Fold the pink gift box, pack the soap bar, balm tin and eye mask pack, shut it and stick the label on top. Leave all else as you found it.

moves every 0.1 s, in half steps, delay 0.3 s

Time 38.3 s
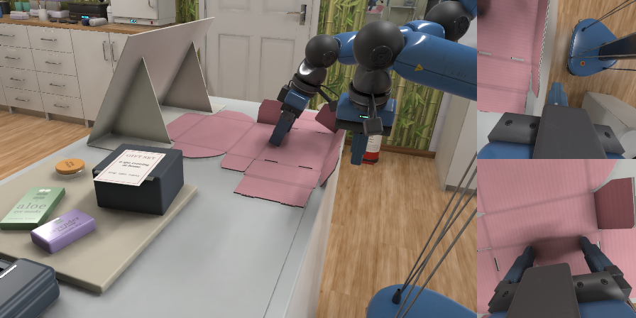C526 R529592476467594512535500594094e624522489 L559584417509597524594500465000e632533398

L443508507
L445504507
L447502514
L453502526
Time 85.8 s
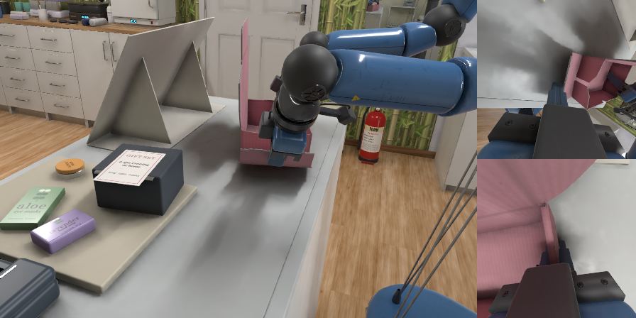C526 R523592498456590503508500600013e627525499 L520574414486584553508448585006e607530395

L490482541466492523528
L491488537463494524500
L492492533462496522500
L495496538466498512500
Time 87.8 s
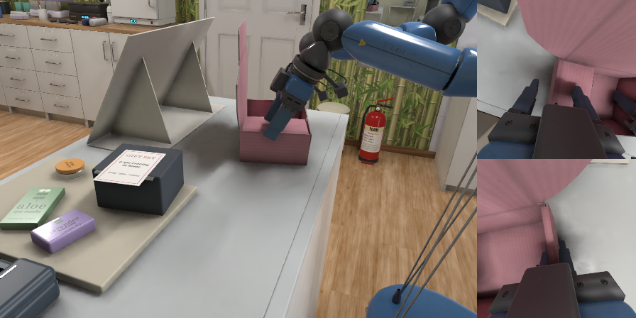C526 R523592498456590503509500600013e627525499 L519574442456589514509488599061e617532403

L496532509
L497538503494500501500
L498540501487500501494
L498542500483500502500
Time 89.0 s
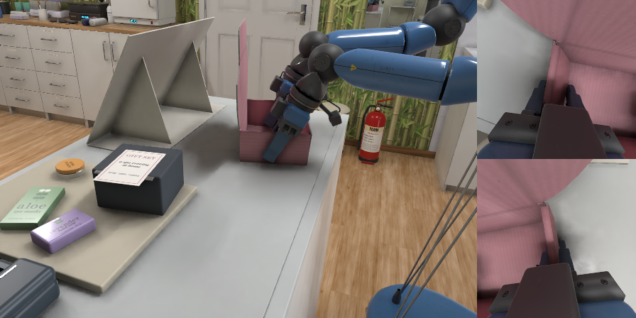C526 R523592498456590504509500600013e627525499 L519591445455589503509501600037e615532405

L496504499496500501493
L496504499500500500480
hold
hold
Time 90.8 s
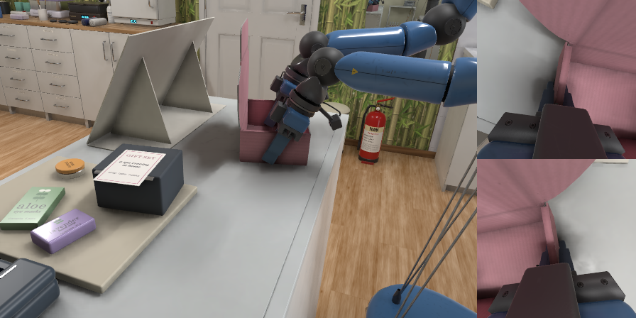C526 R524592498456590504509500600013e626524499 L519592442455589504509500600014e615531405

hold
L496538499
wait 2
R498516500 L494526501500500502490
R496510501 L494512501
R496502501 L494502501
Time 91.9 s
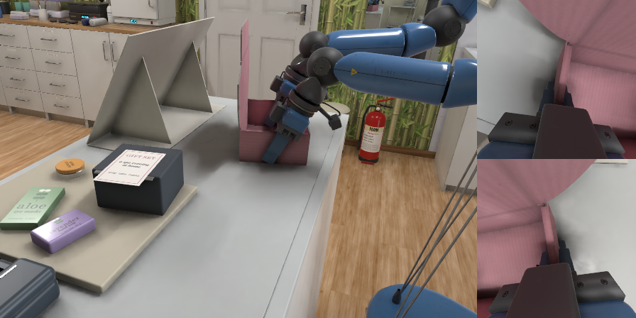C526 R523592498456590504509500600013e628525499 L518592442456589505509499600013e616532405

R495440478500496502500 L495440478
R493440478 L493440478
R493444480 L492444482
R494456484 L491454486
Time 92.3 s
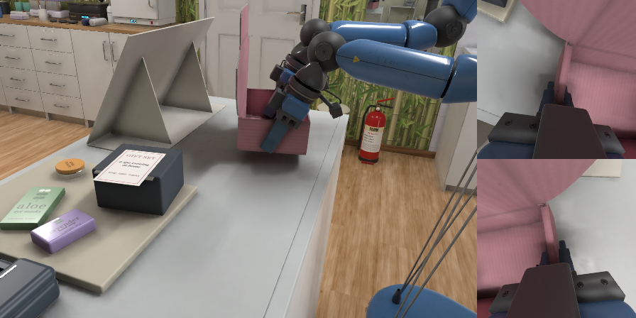C526 R522582495455589504509500600013e628525498 L517582440455589505509500600013e617532404

R497468489 L494468490
R499482494 L497482495
hold
hold
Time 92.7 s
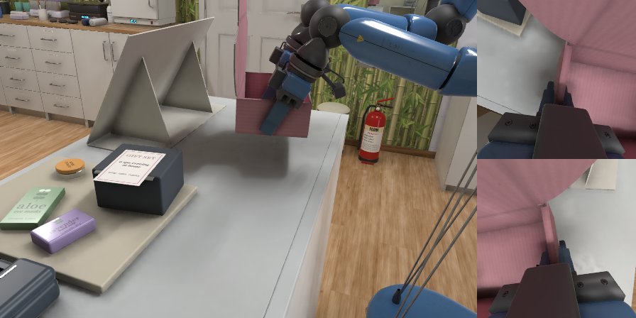C526 R521572492455589504509500600013e627525497 L516571436455589504509500600013e616532403

hold
B500501499
B501507495
B503518486
B505531476
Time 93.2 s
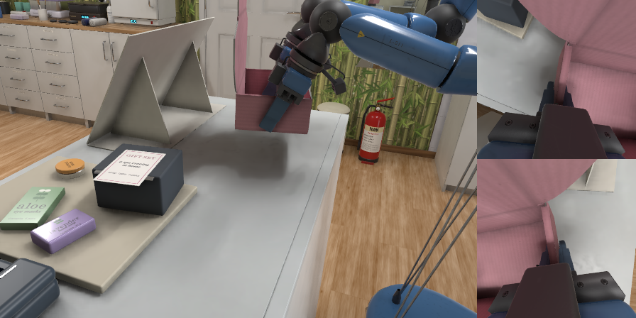C526 R521570491455589504509500600013e626524496 L516570435455589504509500600013e616532403

L496502493500498498500 B506542468
B507550463
B509554460
B509553459
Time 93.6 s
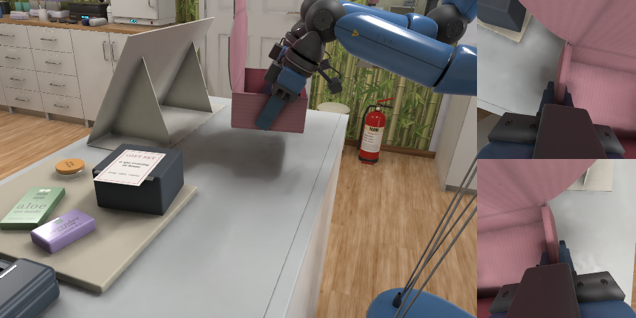C526 R520570492455589506514501599013e624524488 L512569436455589506514500599013e607532396

B508549461
B507543467
L502498507 B506534474
B503521483
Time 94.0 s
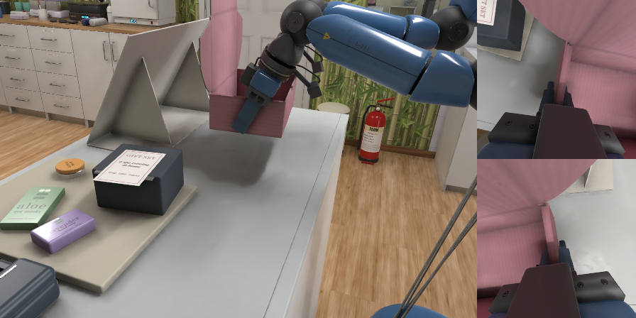C526 R515570487456589511524500597013e620524476 L501570432456589512525499597013e594532386

B501508493
B500502498
hold
B500502498
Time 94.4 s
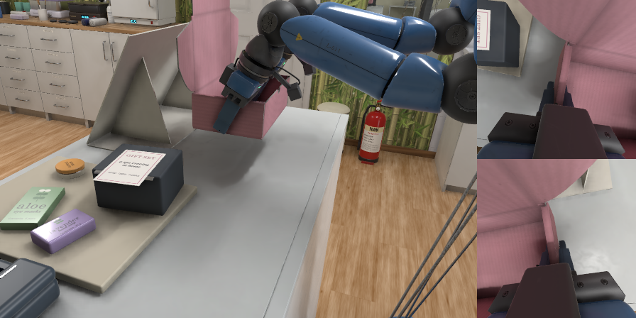C526 R511570486458589514532500595013e615524466 L493570433457589515532499595013e583532379

B500503498
B501505497
R497500495 B501506497
B501506496
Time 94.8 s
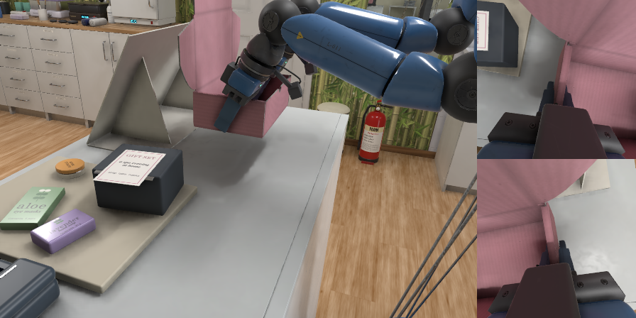C526 R512570487457589514533501594013e615524465 L494570434457589515533500594013e582532378

B501506495
B501507494
B501508494
B501508494
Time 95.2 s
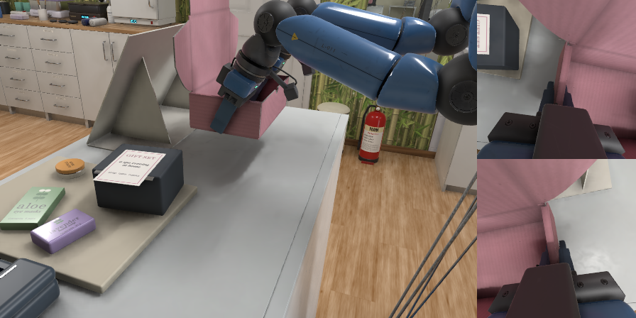C526 R510570486458589515534500594013e614524464 L492570433457589516534499594013e580532377

B501509493
B501510493
B501510493
B501510492
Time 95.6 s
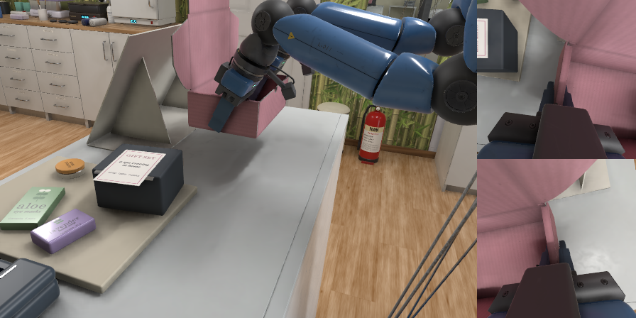C526 R510570486458589516536500593013e613524462 L490570434458589517536500593013e577532375

B501510492
B502510492
B502510492
B502511492
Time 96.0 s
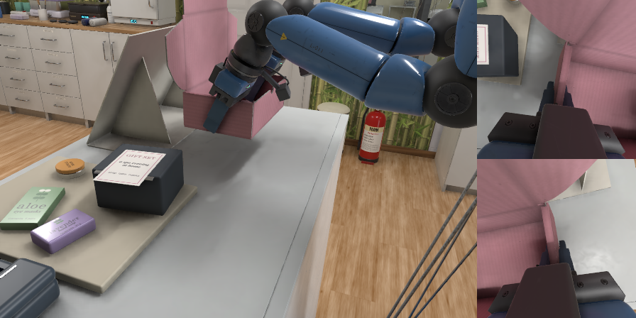C526 R509570485458589517538500593013e612524459 L488570433458589518538500593013e574532374

B501511492
B501510492
B501510492
B501510492
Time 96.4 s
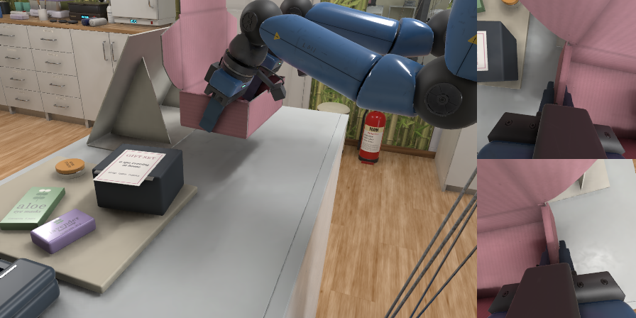C526 R508570485459589518540500592013e610524456 L485570434458589519540500592013e569532372

B501509493
B502509494
B502508494
B501508494
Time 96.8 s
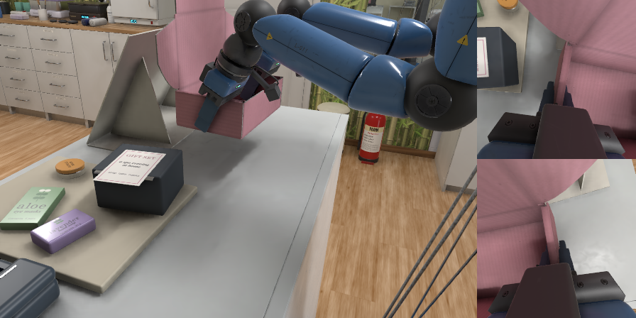C526 R507570485459589519542500591013e608524453 L484570434459589520543500591013e566532370

B500507494
B501507495
B501505496
B501504496
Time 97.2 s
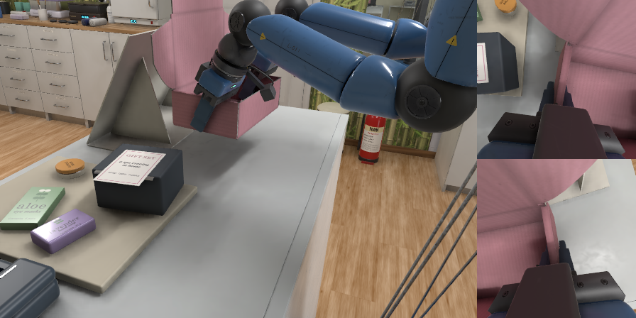C526 R506570485459589519544500590013e607524452 L482570434459589520544500590013e564532369

B500504497
B500503498
B500502499
hold
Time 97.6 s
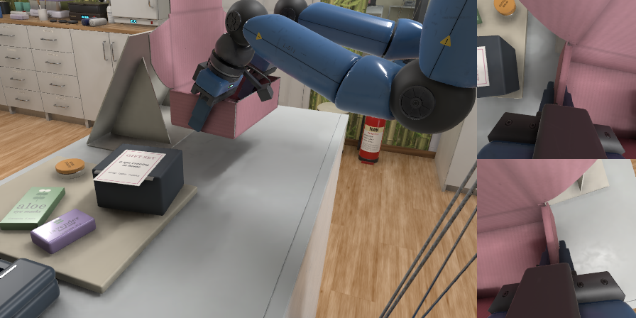C526 R506570485460589520545500589013e606524450 L481570435460589521545500589013e561532368

hold
hold
L500500500500500500500
L500500500
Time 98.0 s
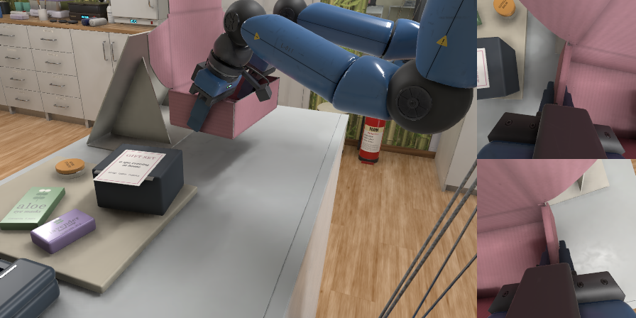C526 R506570485460589520545500589013e606524450 L480570435460589521546500589013e561532368

hold
hold
hold
hold
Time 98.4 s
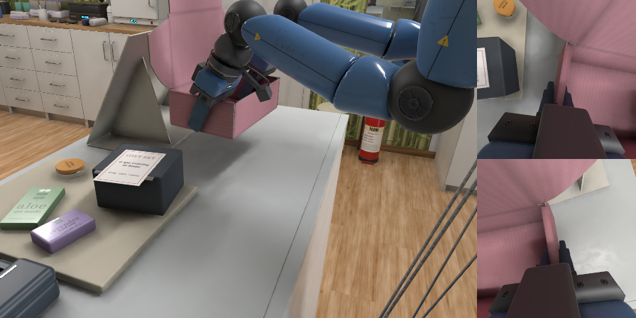C526 R506570485459589520545500589013e606524450 L480570435459589521546500589013e561532368

hold
hold
R500498500
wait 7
R500508498e500508500 L500508500e500508500
R502522499e500524500 L500522500e500522500
R502536500e502536500 L500538500e500536500
R500548500e500542500 L500548500e502542499
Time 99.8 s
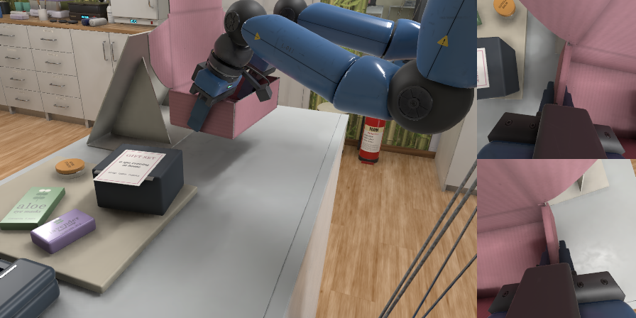C526 R506570485459589520545500589013e606525450 L480570435459589521545500589013e561532368

R500550500e500542500 L500550500e500542498
R500544500e500542500 L500544500e500540500
R500536498e500540500 L500538500e500540500
R500534498e500540500 L500536500e500540500
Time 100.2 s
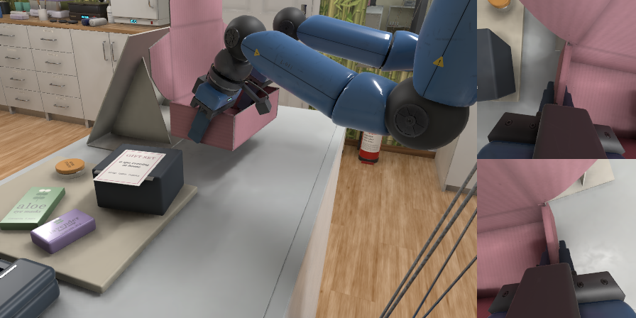C526 R506580485459589520545501589013e606533450 L480579435459589521545500589013e561541368

R500534498e500540500 L500534498e500540500
R500526500e500540500 L500526500e498540501
Re500524500 L500512500e498524501
hold
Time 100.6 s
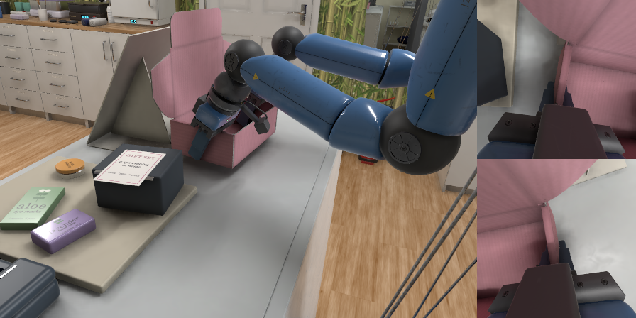C526 R506588485459589520545500589013e606542450 L480588435459589521546500589013e561549367

hold
R502502499
hold
L500502500
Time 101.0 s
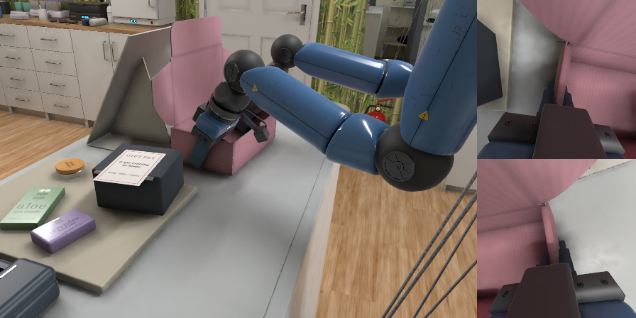C526 R506591485459589520545500589013e606545450 L480590435459589521545500589013e561552368

R500504500 L500506500
R500506500500500500517 L500508500498500500517
hold
hold
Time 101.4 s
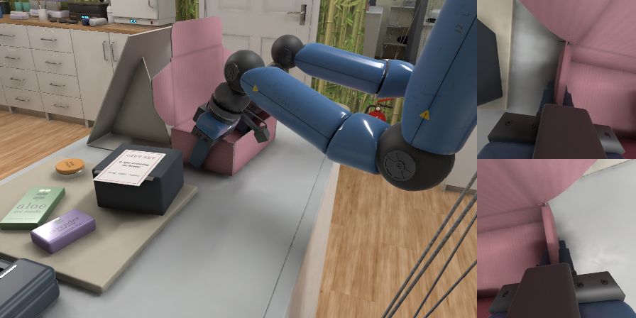C526 R506591485459589520545500589013e606545450 L480591435459589521546500589013e561552368

hold
hold
hold
hold
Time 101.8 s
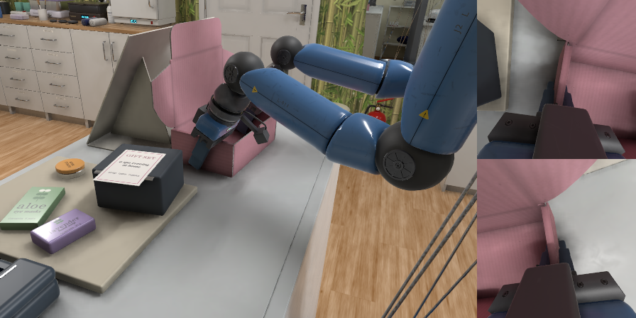C526 R506592485460589520545500589014e606545450 L480591435460589521546500589013e561552368

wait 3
R504498499 L502498499
R516472494 L514470491
R528440486 L528440486
R533422481 L535424484
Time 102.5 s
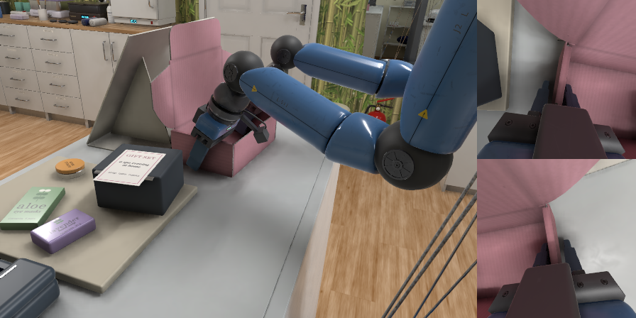C526 R506591485460589520545500589030e605545450 L480591435460589520545500589030e561552368

R535424484502500500510 L533420481500500500520
R524434495 L516416483
R513446507500498500500 L492418482500498500537
R506450518498484500500 L464440462
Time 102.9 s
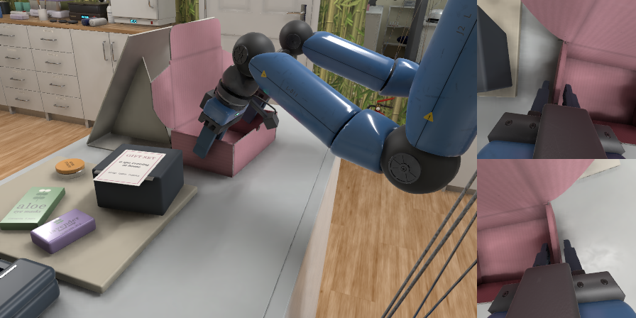C526 R511581482459589520545500589030e609547448 L485581432460589520546500589030e563553366

R505452522498468500500 L445468439
R506454524500456502500 L438488425500492498500
R509456529499448504500 L436494423501480496500
R510458533499444504500 L438498423502458490500
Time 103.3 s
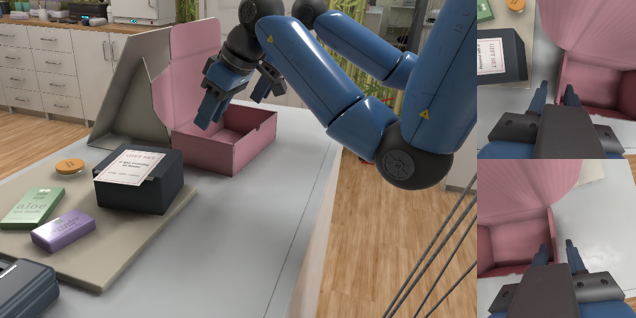C526 R515568483458589518541500591040e609547450 L484564426459589520545500589043e560552368

R508460537499442504500 L440500426503440486500
R507464541499442504500 L438500425502432484500
R502466542500442502500 L436500425502430484500
R494468540500444502500 L436500425504430484500
